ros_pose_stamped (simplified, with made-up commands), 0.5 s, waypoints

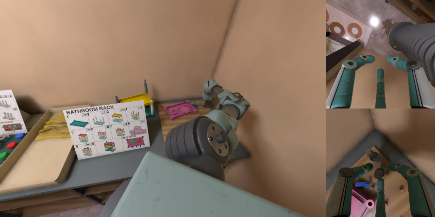R 22 -911 79, -1 -50 -87, -74 59 -33, 41, tips 0 -29 147, 25 14 147, -25 15 147. L 299 323 361, 0 0 -100, 0 -100 0, 34, tips 0 25 146, 21 -12 147, -21 -12 147. Base. Head -67 43. Camera 55 -78 679, 29 -67 -68, -92 -39 0
right_pose: {position: {x: 0.0222, y: -0.9106, z: 0.0786}, orientation: {x: 0.389, y: -0.884, z: 0.234, w: 0.110}}
right_gripper: {position: 0.0414}
right_thumb: {thumb_x: 0.0000, thumb_y: -0.0288, thumb_z: 0.1470}
right_index: {index_x: 0.0247, index_y: 0.0145, index_z: 0.1468}
right_middle: {middle_x: -0.0246, middle_y: 0.0147, middle_z: 0.1468}
left_pose: {position: {x: 0.2993, y: 0.3234, z: 0.3611}, orientation: {x: 1.000, y: 0.001, z: -0.001, w: 0.000}}
left_gripper: {position: 0.0338}
left_thumb: {thumb_x: 0.0000, thumb_y: 0.0251, thumb_z: 0.1465}
left_index: {index_x: 0.0214, index_y: -0.0125, index_z: 0.1467}
left_middle: {middle_x: -0.0215, middle_y: -0.0125, middle_z: 0.1467}
base: {forward: 0.0000, left: 0.0000, turn_left: 0.000}
head: {pan: -1.166, tilt: 0.745}

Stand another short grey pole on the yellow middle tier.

right_pose: {position: {x: 0.0222, y: -0.9106, z: 0.0726}, orientation: {x: 0.391, y: -0.883, z: 0.234, w: 0.110}}
right_gripper: {position: 0.0309}
right_thumb: {thumb_x: 0.0000, thumb_y: -0.0228, thumb_z: 0.1470}
right_index: {index_x: 0.0197, index_y: 0.0115, index_z: 0.1468}
right_middle: {middle_x: -0.0206, middle_y: 0.0117, middle_z: 0.1468}
left_pose: {position: {x: 0.2995, y: 0.3239, z: 0.3602}, orientation: {x: 1.000, y: 0.001, z: -0.001, w: 0.001}}
left_thumb: {thumb_x: 0.0000, thumb_y: 0.0247, thumb_z: 0.1466}
left_index: {index_x: 0.0216, index_y: -0.0125, index_z: 0.1471}
left_middle: {middle_x: -0.0216, middle_y: -0.0125, middle_z: 0.1471}
base: {forward: 0.0000, left: 0.0001, turn_left: 0.000}
